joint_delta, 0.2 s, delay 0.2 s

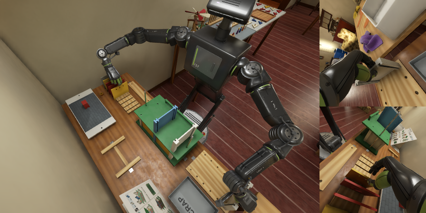R joints 57 68 -63 63 119 -85 -98, 434 -456 152, -1 1 -100, 7 100 1, 16, tips 15 31 125, 23 62 125, 6 63 125, -10 40 66, -21 39 60. L joints 65 62 -83 74 48 -94 98, 441 558 115, -27 3 -96, -6 -100 -2, 2, tips 15 -37 124, 23 -54 126, 6 -54 125, -10 -40 63, -21 -40 56. Torso joints 457. Base. Camera 760 285 939, -42 -39 -82, -72 70 4

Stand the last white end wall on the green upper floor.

R500500500500500500500501t500500500i500500500m500500500r500500500l500500499 L502502501503500497499498t502488496i499507497m500504498r500500496l500499497
